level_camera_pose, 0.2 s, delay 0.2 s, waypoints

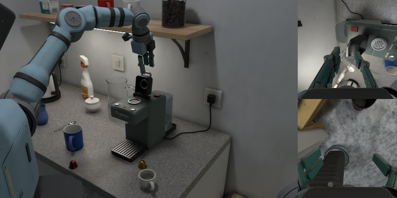R 231 548 310, 0 100 0, 16 0 -99, 120. L -14 337 1086, 9 89 44, -49 43 -76, 37. Camera 698, 0 41 91, 100 1 0
R558637328500600500516500401120 L496584522509589544451543424037

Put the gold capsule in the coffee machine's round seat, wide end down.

L491587503508593537465537414043
